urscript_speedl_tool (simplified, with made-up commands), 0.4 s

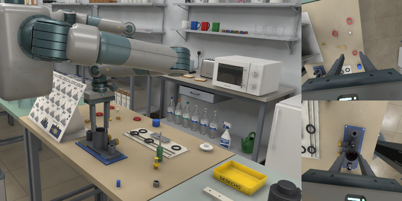R -202 475 1163, 0 100 0, -73 0 -68, 54. L -118 327 1630, 0 100 0, 75 0 66, 62. Base. Camera 590, 1 28 96, 100 -5 0

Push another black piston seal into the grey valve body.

right: speedl(in_tool([-0.011, -0.074, -0.082, 0.00, 0.00, 0.31]), a=5)
right: rq_move(139)
left: speedl(in_tool([0.000, 0.000, 0.000, 0.00, 0.00, 0.00]), a=5)
left: rq_move(132)
set_base([0.000, 0.000, 0.000])
